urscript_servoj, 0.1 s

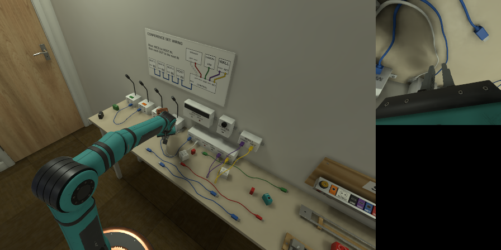R joints -23 3 109 17 52 -49, 653 312 57, 17 33 -93, -89 45 0, 18. Base. Camera 180 -367 880, 53 54 -65, 74 -67 5
servoj([-0.4069, 0.0516, 1.9042, 0.3038, 0.9069, -0.8549])
rq_move(213)
set_base([0.000, 0.000, 0.0000])

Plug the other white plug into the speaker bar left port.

servoj([-0.4125, 0.0731, 1.9300, 0.3249, 0.8588, -0.8822])
